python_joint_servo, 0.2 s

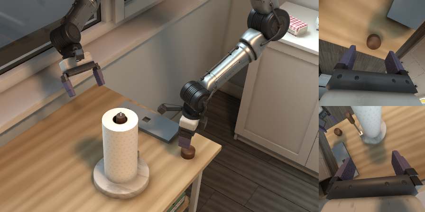R joints -10 9 -20 100 40 -62 122, 346 -59 1021, 23 63 -74, 94 -34 0, 94. L joints -20 21 -21 89 14 -62 121, 208 255 874, 0 -3 -100, -99 -17 0, 76. Torso joints 706. Base. Camera 1149 695 1843, -66 -40 -63, -54 84 5
right.servo_j([-0.173, 0.163, -0.358, 1.750, 0.696, -1.078, 2.130])
right.gripper.move(0.094)
left.servo_j([-0.342, 0.364, -0.370, 1.549, 0.246, -1.086, 2.106])
left.gripper.move(0.076)
torso.move(0.706)
base.move(0.000, 0.000, 0.000)

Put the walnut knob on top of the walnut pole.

left.servo_j([-0.337, 0.338, -0.375, 1.485, 0.198, -1.054, 2.120])
